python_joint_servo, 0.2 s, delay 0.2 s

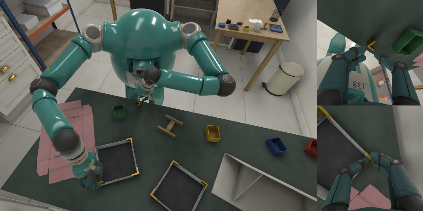R joints 83 54 -49 77 -105 77 -113, 659 -203 49, 31 20 -93, 85 -50 17, 0, tips 0 -8 145, 12 8 146, -12 8 146. L joints 96 40 -68 126 -84 77 37, 268 -31 59, -25 -25 -94, 41 -90 13, 18, tips 0 18 145, 12 -17 147, -12 -17 146. Torso joints 434. Base. Camera 827 -8 749, -59 8 -80, 9 100 4
right.servo_j([1.446, 0.938, -0.857, 1.347, -1.832, 1.335, -1.976])
right.gripper.move(0.000)
right.move_thumb(0.000, -0.008, 0.145)
right.move_index(0.012, 0.008, 0.146)
right.move_middle(-0.012, 0.008, 0.146)
left.servo_j([1.674, 0.705, -1.185, 2.200, -1.461, 1.343, 0.653])
left.gripper.move(0.018)
left.move_thumb(0.000, 0.018, 0.145)
left.move_index(0.012, -0.017, 0.147)
left.move_middle(-0.012, -0.017, 0.146)
torso.move(0.434)
base.move(0.000, 0.000, 0.000)

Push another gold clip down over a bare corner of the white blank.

right.servo_j([1.427, 0.936, -0.863, 1.357, -1.842, 1.317, -1.969])
right.move_thumb(0.000, 0.000, 0.142)
right.move_index(0.012, 0.002, 0.144)
right.move_middle(-0.012, 0.001, 0.144)
left.move_thumb(0.000, 0.018, 0.146)
